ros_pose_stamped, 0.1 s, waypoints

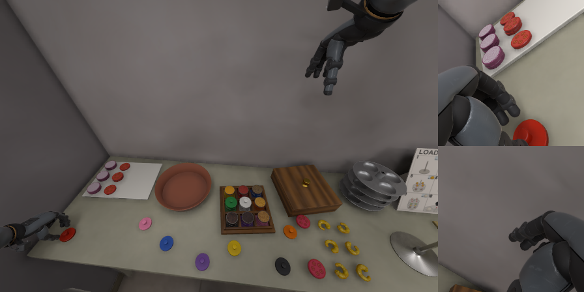R 577 -187 578, 0 0 -100, 100 0 0, 96, tips 17 -13 122, 29 106 123, 6 107 125, -18 107 121. L 282 672 54, 0 0 -100, -99 -17 0, 28, tips 17 -24 123, 26 -69 125, 6 -69 125, -13 -40 66. Base. Camera 133 11 725, 73 10 -67, 14 -99 0
right_pose: {position: {x: 0.5769, y: -0.1874, z: 0.5782}, orientation: {x: -0.707, y: -0.707, z: 0.000, w: 0.000}}
right_gripper: {position: 0.0960}
right_thumb: {thumb_x: 0.0168, thumb_y: -0.0127, thumb_z: 0.1219}
right_index: {index_x: 0.0291, index_y: 0.1060, index_z: 0.1235}
right_middle: {middle_x: 0.0056, middle_y: 0.1070, middle_z: 0.1246}
right_ring: {ring_x: -0.0180, ring_y: 0.1068, ring_z: 0.1211}
left_pose: {position: {x: 0.2823, y: 0.6717, z: 0.0538}, orientation: {x: 0.764, y: -0.645, z: 0.003, w: 0.000}}
left_gripper: {position: 0.0285}
left_thumb: {thumb_x: 0.0167, thumb_y: -0.0241, thumb_z: 0.1234}
left_index: {index_x: 0.0255, index_y: -0.0692, index_z: 0.1249}
left_middle: {middle_x: 0.0056, middle_y: -0.0690, middle_z: 0.1246}
left_ring: {ring_x: -0.0131, ring_y: -0.0401, ring_z: 0.0663}
base: {forward: 0.0000, left: 0.0000, turn_left: 0.000}

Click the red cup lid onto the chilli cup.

right_pose: {position: {x: 0.5773, y: -0.1872, z: 0.5773}, orientation: {x: -0.707, y: -0.707, z: 0.000, w: 0.000}}
left_pose: {position: {x: 0.2826, y: 0.6719, z: 0.0435}, orientation: {x: 0.764, y: -0.645, z: 0.003, w: 0.000}}
left_gripper: {position: 0.0226}
left_thumb: {thumb_x: 0.0167, thumb_y: -0.0281, thumb_z: 0.1229}
left_index: {index_x: 0.0255, index_y: -0.0662, index_z: 0.1244}
left_middle: {middle_x: 0.0056, middle_y: -0.0660, middle_z: 0.1241}
left_ring: {ring_x: -0.0133, ring_y: -0.0407, ring_z: 0.0656}
